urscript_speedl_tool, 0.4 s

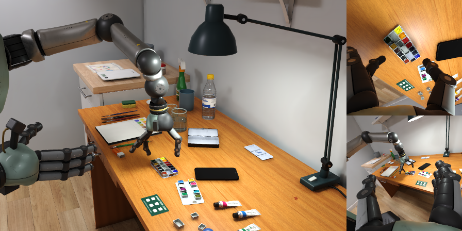R -228 317 611, 48 7 88, 85 23 -48, 126, tips 0 -75 145, 23 74 147, 0 74 147, -23 74 147. L -30 553 1010, 8 100 -4, 97 -9 -23, 84, tips 0 52 145, 23 -100 132, 0 -50 147, -23 -102 129. Camera 1375, 0 38 92, 100 -1 0

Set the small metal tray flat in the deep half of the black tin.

speedl(in_tool([0.000, 0.000, 0.001, 0.00, 0.00, 0.00]), a=5) # right
rq_move(0) # right
set_thumb([0.000, 0.000, 0.000]) # right
set_index([0.000, 0.000, 0.000]) # right
set_middle([0.000, 0.000, 0.000]) # right
set_ring([0.000, 0.000, 0.000]) # right
speedl(in_tool([0.016, -0.001, 0.032, -0.06, -0.35, -0.92]), a=5) # left
rq_move(85) # left
set_thumb([0.000, 0.000, 0.000]) # left
set_index([0.000, 0.000, 0.000]) # left
set_middle([0.000, 0.000, 0.000]) # left
set_ring([0.000, 0.000, 0.000]) # left
